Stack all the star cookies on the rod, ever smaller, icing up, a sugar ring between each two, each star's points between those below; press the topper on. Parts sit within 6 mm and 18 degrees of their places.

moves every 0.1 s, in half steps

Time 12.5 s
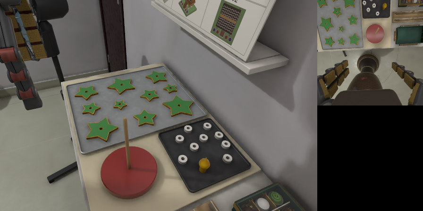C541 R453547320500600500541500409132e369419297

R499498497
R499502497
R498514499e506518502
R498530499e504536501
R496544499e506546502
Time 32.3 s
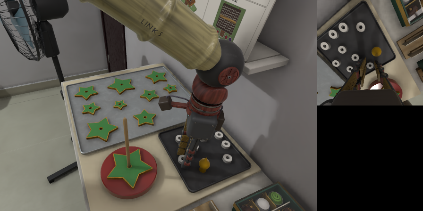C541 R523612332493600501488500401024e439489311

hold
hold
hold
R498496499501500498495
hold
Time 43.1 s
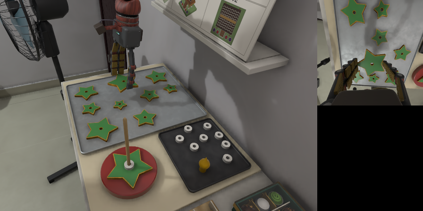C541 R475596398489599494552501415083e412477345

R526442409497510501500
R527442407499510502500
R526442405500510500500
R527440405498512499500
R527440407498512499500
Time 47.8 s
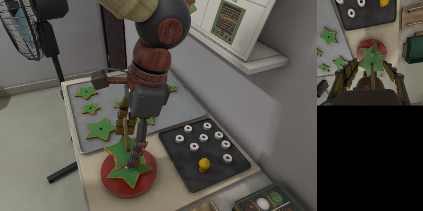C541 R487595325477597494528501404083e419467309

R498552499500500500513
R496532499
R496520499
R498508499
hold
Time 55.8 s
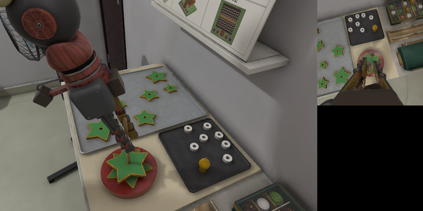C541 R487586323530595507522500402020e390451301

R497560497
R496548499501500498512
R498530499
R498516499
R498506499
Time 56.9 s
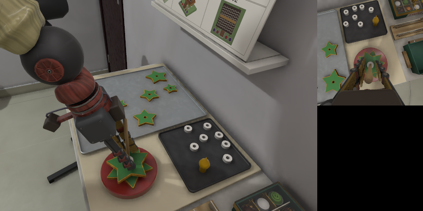C541 R486601323533594507522500402032e397456303

R487472495
R463468491500498500500
R439476491499496502540
R438486499497492503540
R451496515494484509540
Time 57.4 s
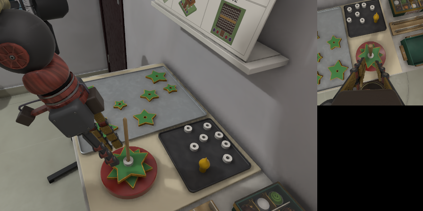C541 R476595322532594508525499403032e387450301

R468506532491476511540
R480512544490470513540
R484514550490468515540
R484512550490468515540
R481512548490466515535
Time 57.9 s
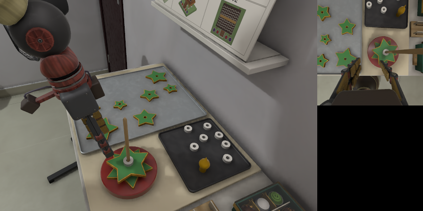C541 R470598334518598505550495413068e391452307

R479512547490466515500
R481512548490468513500
R483512547490468513500
R483512547490468515500
R483512547490468515500
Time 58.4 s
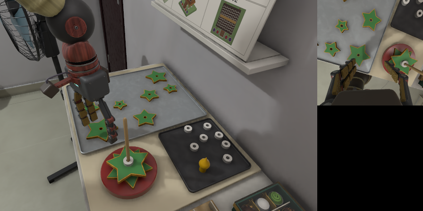C541 R466602346506600498572495431094e398457317

R481514546490468513500
R482512545491470511500
R486508535494476510500
R490504524494482509500
R493502512498488506500
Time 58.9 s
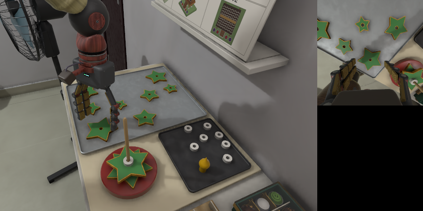C541 R462606358495599488589499454094e402462326

R497500507499494504500
hold
R498498499500498500500
R498496499
hold
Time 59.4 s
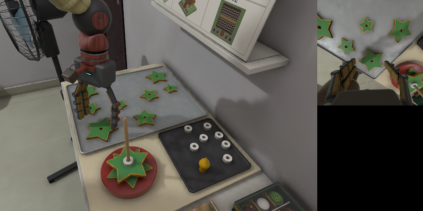C541 R461607360494599487591500458094e403463328

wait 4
R500496496
hold
hold
R499498497
hold
hold
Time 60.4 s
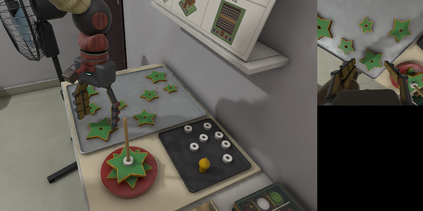C541 R461607360494599487591500458094e403463328

R500502496
R500508496
R500518496
R500524496500500500480
R498520495
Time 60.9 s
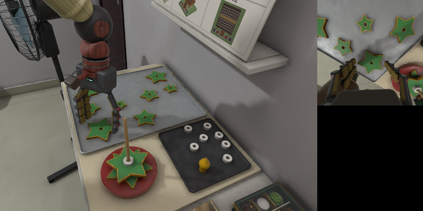C541 R461611359494599487591500458094e405465329

R497512497
R497504497
R499500497
hold
hold
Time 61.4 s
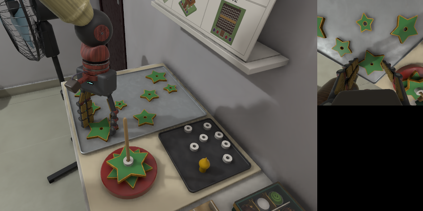C541 R461613359494599487591500458078e406466329

Re511498504
hold
hold
R497482497
R498462495
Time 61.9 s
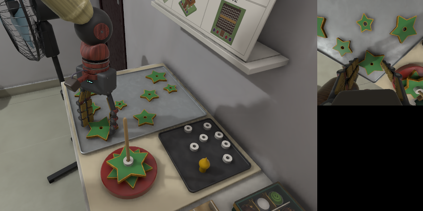C541 R461612359494599487591500458077e406465329

R502430494
R508406490500504500500
R518394481500508500500
R528396473500510500500
R538400464499512502500
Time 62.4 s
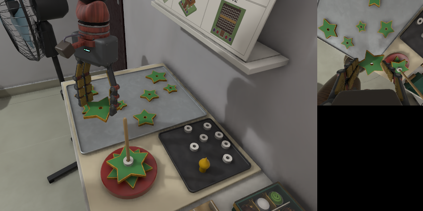C541 R466586355494599488588500453077e397455321

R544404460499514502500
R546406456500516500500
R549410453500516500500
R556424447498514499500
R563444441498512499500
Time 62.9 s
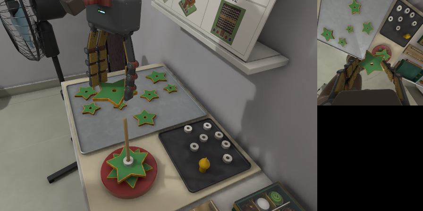C541 R480564342492599489581500441077e397451313

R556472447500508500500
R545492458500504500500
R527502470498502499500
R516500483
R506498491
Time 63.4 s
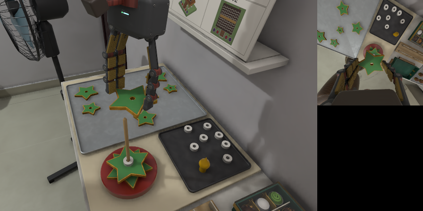C541 R489562334491599489579500438077e403453310

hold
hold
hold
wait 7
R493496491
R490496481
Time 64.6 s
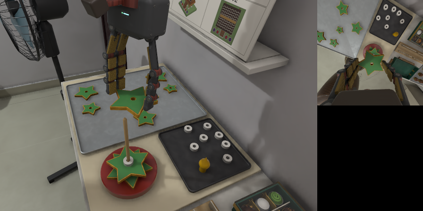C541 R489562333491599489579500438076e402453310

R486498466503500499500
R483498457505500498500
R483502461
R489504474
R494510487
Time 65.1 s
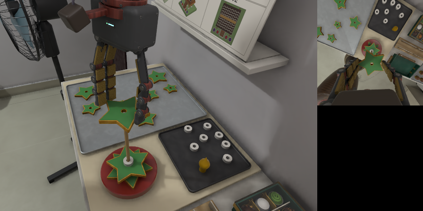C541 R485563325492599492579501438076e399450305

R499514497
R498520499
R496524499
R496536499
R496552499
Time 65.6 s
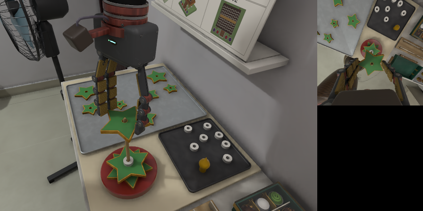C541 R486570324492599491579501438076e401452306

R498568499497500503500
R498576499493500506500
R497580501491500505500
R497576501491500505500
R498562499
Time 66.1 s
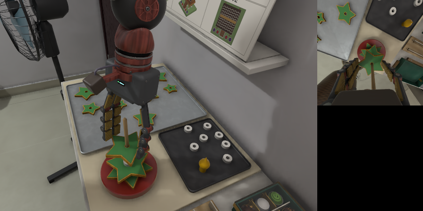C541 R486591325488598485579500438076e411461310

R498548499499500502514
R496530499
R496518499
R496508499
hold
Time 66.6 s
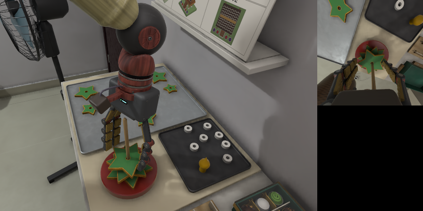C541 R486600325488598485579501438090e416465312

hold
hold
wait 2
R502484501
R507470509
R524468531
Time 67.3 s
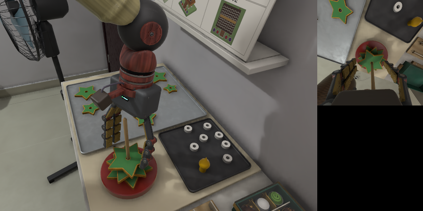C541 R487597326488598485579501438090e415465312

R541476549501504498460
R550488546501512496460
R550500531505522493460
R550508516509528489500
R550510505510534487500
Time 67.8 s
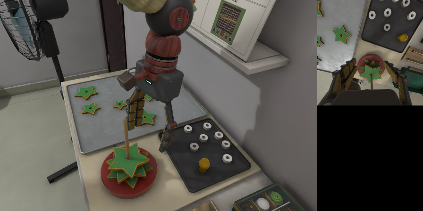C541 R500595336490599490569499428090e421470315

R547512502508536486500
R551514503509536484460
R550516505509536484460
R552516506510534487464
R556518510509532489500
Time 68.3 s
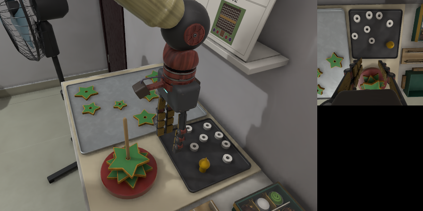C541 R514600337501600499541499409050e426475314

R563522515507528488500
R559520519504518491500
R550516520502508494500
R535508514
R519502507
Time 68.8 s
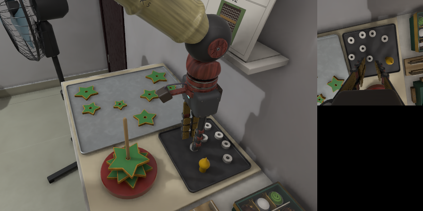C541 R528606342506600502527500404032e434485316

R507498503
hold
hold
R498498499
hold
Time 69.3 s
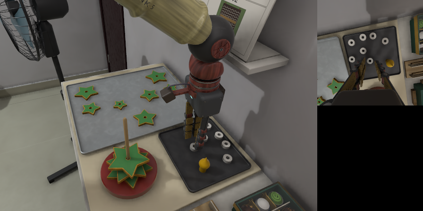C541 R530606343507600502527500404032e435486316

hold
hold
R498502499
R498508499
R498518499
R500524500500500500486
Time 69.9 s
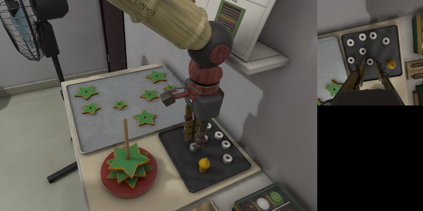C541 R530609343507600502527500404032e436487316

R500522500
R498512499
R496504499
hold
hold
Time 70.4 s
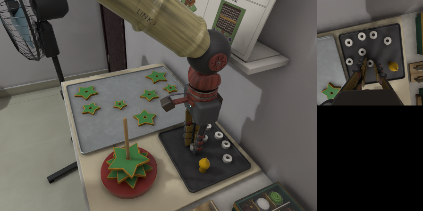C541 R530612343507600502527500404022e437490317

hold
hold
hold
R496482499
R490464494
R469442485
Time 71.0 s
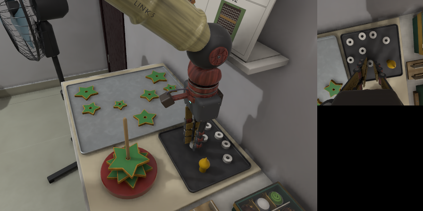C541 R528608342506600502527500404020e436487316

R445428476500502500500
R438414473
R440406472500502500500
R442404472499502502500
R443406475499504502500
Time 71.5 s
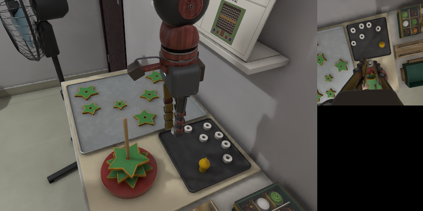C541 R513585335507600502525500403020e419467310

R443404475
R441404474499502502500
R438408473499502502500
R436418472499502502500
R440446472499502502500
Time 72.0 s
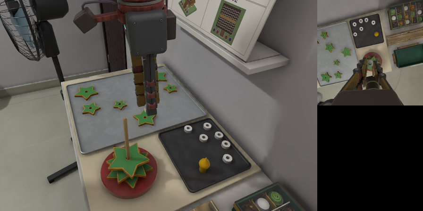C541 R497562328508600502523500403020e399451304

R448478475
R462498482
R478500491
R489498496499502502500
R493498497
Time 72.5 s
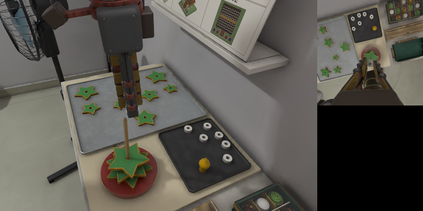C541 R490562325507600501522500402020e392448302

hold
hold
hold
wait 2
R490500494
R480502490
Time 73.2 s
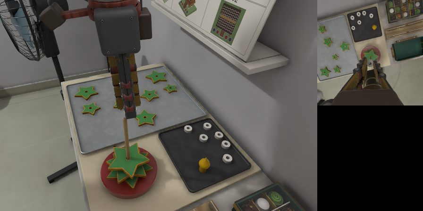C541 R489562324507600501522500402020e392447302

R480504490
R486508492
R493516495
R498520499
R498528499
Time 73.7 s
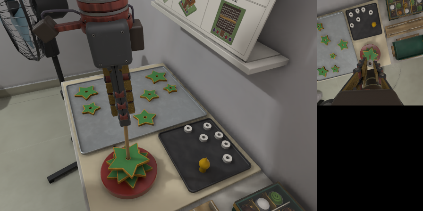C541 R486567323507600501522500402020e391447301

R496538499
R496554499
R498570499
R498582499
R498584499
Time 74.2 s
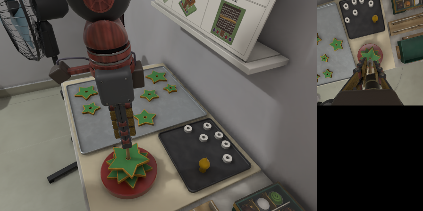C541 R486585323506600501522500402020e398453303

R498572499
R497556497501500498512
R497534497
R496520499
R498506499
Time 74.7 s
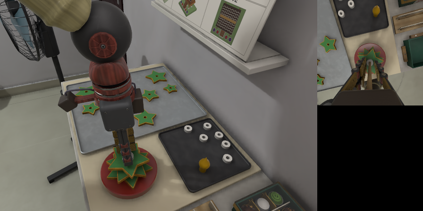C541 R486597323507600501522500402030e405458304

hold
R500496500
hold
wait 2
R503484499
R510470502
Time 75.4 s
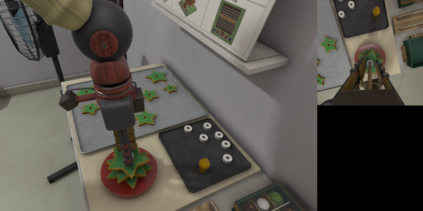C541 R487596323507600502522500402032e405458304

R537468511
R558476523502498501500
R556490553504496500500
R539500580506494496500
R516506599509492493500
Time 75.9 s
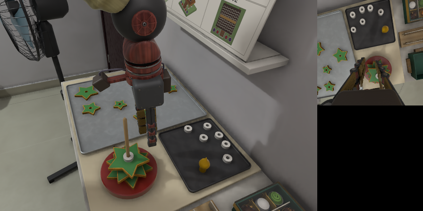C541 R499593337508600505525503403032e411461309

R502508608512492492500
R498510611512490492500
R500512612512490492500
R503512611513490494500
R502512608513490494500
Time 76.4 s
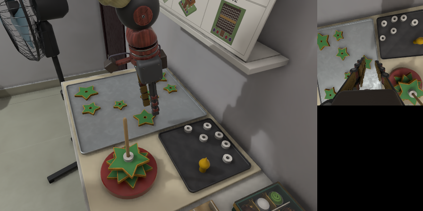C541 R500596367512598515534510407032e413466320

R502512608514492493500
R501512610514492493500
R501512610514490493500
R501512610512490492500
R501512610511490494500
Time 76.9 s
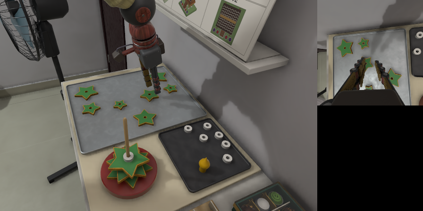C541 R501600398517595526543517411032e415474332

R502510608513490494500
R502512607514490493500
R501510604514492493500
R500506586511492494500
R501504563509494495500
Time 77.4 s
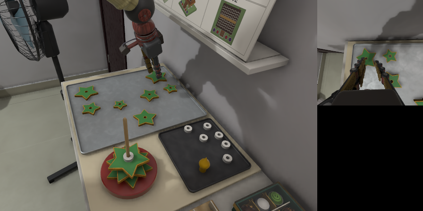C541 R502604425519591536551522417032e417484344

R500500539
R500498522505498498500
R499496508
R499496502
hold
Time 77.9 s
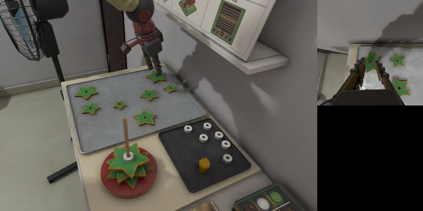C541 R502605429519590539552524418032e418486347

hold
hold
R497498501
R497500507
R495504517
R494506526
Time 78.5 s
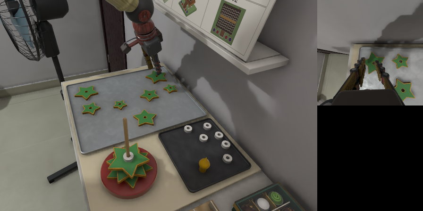C541 R502606433519590539552524418032e418488348

R495510524
R497510518
R499508508
R496506500
R494502493501500503500
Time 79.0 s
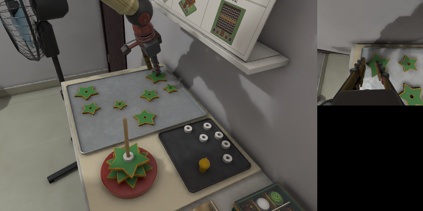C541 R501609436519590538552524418032e418491351

R489498489498500506500
R485496483496500509500
R480496479496500511500
R484496481494500510500
R489494485495500507540
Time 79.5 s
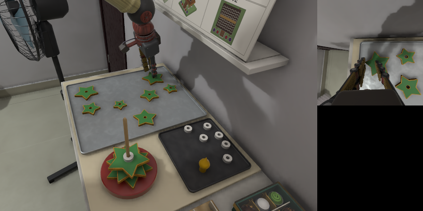C541 R497609433512593535550525417032e419491350

R493486491499500504540
R496476494497502501540
R500478494491504501540
R499488491485508500540
R500496489476512501540
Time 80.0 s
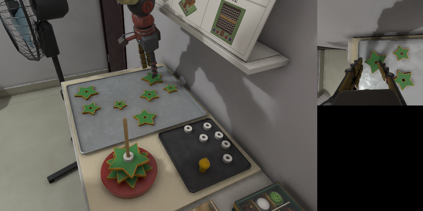C541 R497606431512596526546518413055e418489351

R501496487470514501538
R502496486474512500500
R501496487481510499500
R499494491487506499500
R499494493494504500500
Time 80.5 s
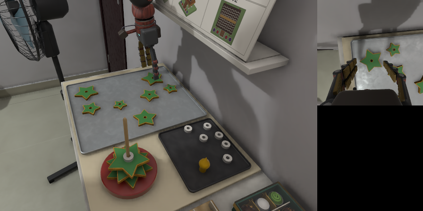C541 R497606429513599507538501407088e418494357

hold
R500496496498500499500
R499496497
hold
hold
hold
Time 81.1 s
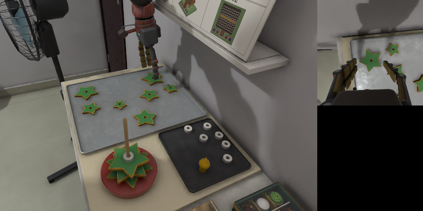C541 R498606429513599505537500407088e418495358

R497496497501496498500
R496496499503494497500
R498496499503494497500
R499496497501494496500
hold
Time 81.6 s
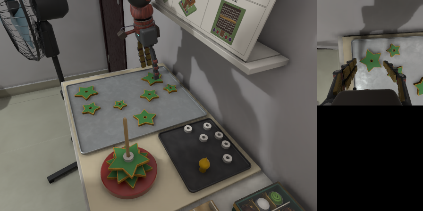C541 R497606429515599507542500409088e417493357

hold
Re508506507
hold
hold
hold
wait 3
